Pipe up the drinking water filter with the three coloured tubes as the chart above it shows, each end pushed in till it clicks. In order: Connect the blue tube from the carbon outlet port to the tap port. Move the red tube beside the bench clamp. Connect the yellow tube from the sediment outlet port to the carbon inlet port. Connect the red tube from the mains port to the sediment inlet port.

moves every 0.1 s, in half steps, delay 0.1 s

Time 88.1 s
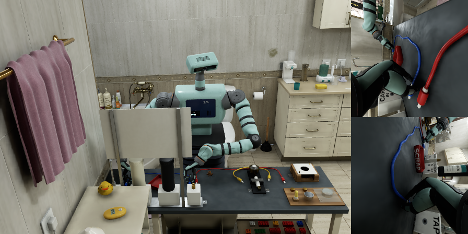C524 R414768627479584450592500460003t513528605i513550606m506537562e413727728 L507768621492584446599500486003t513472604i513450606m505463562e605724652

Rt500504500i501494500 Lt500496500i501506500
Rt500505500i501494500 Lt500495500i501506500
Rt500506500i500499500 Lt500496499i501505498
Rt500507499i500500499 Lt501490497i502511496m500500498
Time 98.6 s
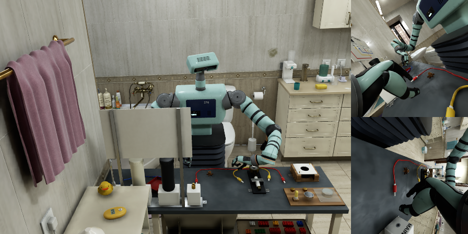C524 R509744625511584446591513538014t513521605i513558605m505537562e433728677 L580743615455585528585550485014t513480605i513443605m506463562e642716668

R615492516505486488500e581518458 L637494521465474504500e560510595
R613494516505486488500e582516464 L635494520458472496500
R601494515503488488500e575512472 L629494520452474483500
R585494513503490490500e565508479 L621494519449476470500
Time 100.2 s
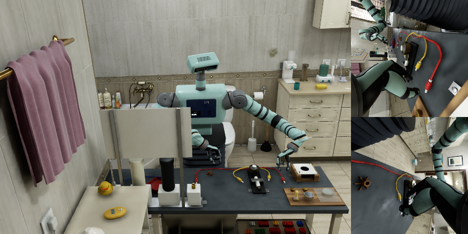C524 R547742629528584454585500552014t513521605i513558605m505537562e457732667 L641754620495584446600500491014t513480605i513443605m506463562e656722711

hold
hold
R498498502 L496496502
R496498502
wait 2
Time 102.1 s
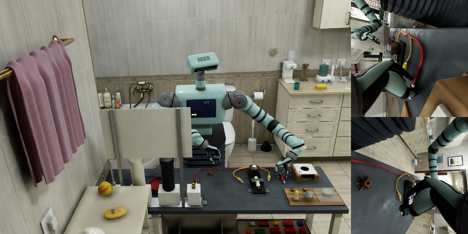C524 R547743629528584454585500552014t513521605i513558605m505537562e457732667 L640768621494584446600500490014t513480605i513443605m506463562e651729710

L502498504
Li500505500
Lt500494500i500505500
Lt501495500i501505500
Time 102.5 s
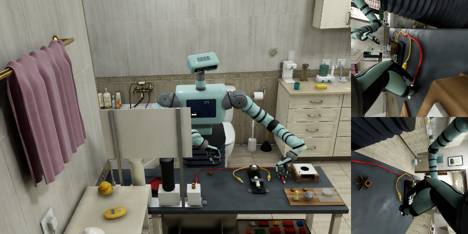C524 R547743629528584454585500552014t513521605i513558605m505537562e457732667 L641768621494584446600500490006t512474605i513448605m506463562e651729710

Lt501495500i501505500
Lt501494500i501505500
Lt500494500i500505500
Lt500498499i500503499
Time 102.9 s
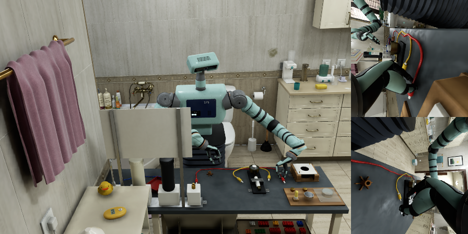C524 R547743629528584454585500552014t513521605i513558605m505537562e457732667 L641768621494584446600500490000t513469605i513452606m506463562e651729710

Lt501492498i501508498m500500499
Lt501488496i502512496m500500497
Lt501491498i502509498
Lm500500497
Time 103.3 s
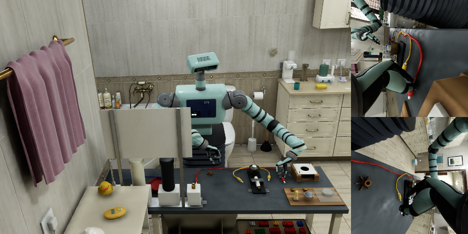C524 R547743629528584454585500552014t513521605i513558605m505537562e457732667 L641768621494584446600500490000t512469605i514453606m506463560e651729710

L498494502t501491497m500500497
L496480502t501489497i501509497
L496462502t500490497i500508497m500500497
L498454502
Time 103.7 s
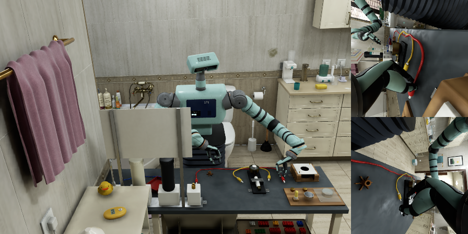C524 R547743629528584454585500552014t513521605i513558605m505537562e457732667 L640764621495584446600500490000t513469605i514453606m506463557e652728711

L498458502
L500474502
hold
L498496502
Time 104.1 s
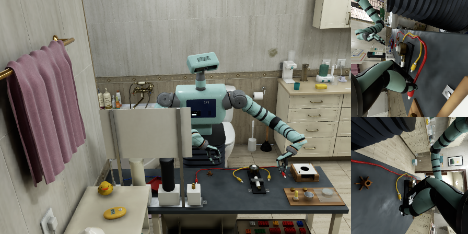C524 R547743629528584454585500552014t513521605i513558605m505537562e457732667 L640759621494584446600500490000t512469605i513453606m506463555e654725711

hold
L498494504
L494482503
L488468503
L479446504
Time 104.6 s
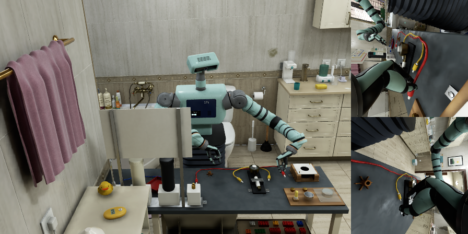C524 R547743629528584454585500552014t513521605i513558605m505537562e457732667 L639756621494584446600500490000t512468605i513453606m506463555e655724711

L474424503
L467402505t501490497
L463390504t501489497i502511497
L461388504t501488496i502512496m500499499
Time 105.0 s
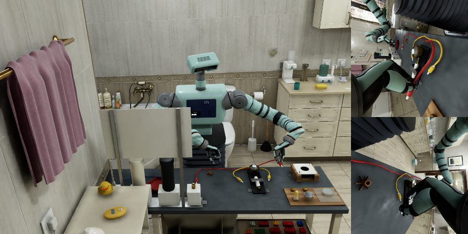C524 R547743629528584454585500552014t513521605i513558605m505537562e457732667 L634740622495584446600500491000t512468605i513452606m506463555e659717711

L460390502t502487495i502514495m500499498
L454402493500502502500t502485495i503515494
L448420482500506502500t502484494i503516494m500500498
L440446463502510500500e497470431
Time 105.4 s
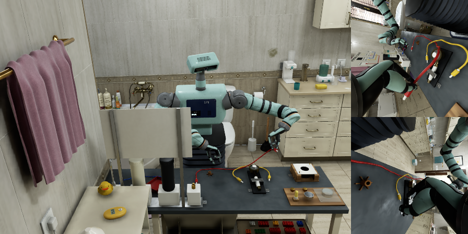C524 R547743629528584454585500552014t513521605i513558605m505537562e457732667 L623716620494584446599500489000t513468605i515452606m506462553e665701704

L431472446502512500500
R498498502 L423494431502514502500
L421510425502516502500
L429524426500516500500
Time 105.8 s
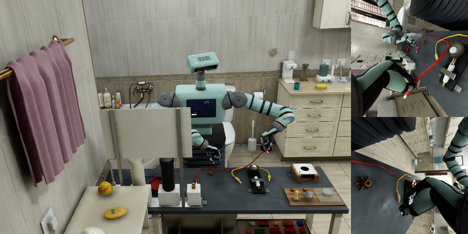C524 R547743629528584454585500552014t513521605i513558605m505537562e457732667 L607714606488586450598501479000t513468605i515453606m506463553e659700683

L441540433500514498500
L460562443500512500500
L479582452498510500500
L493598455498508500500
